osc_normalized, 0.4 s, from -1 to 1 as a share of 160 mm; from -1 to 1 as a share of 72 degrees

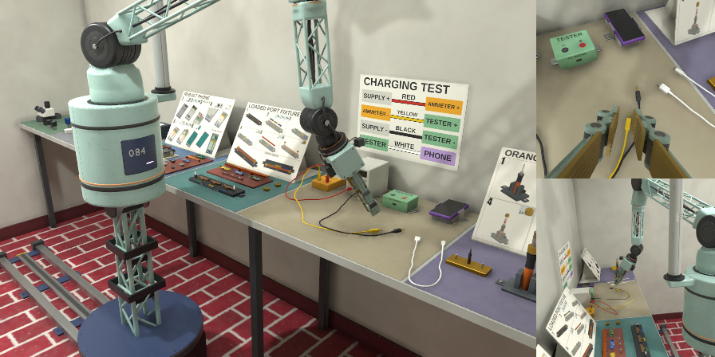R 763 425 90, 28 46 -84, 84 -54 -1, 24. Base. Camera 1479 -757 670, -66 67 -34, 71 70 -1

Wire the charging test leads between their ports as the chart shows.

[0.033, -0.030, -0.009, 0.001, -0.001, -0.008, 0.73, 0.000, 0.000, 0.000]
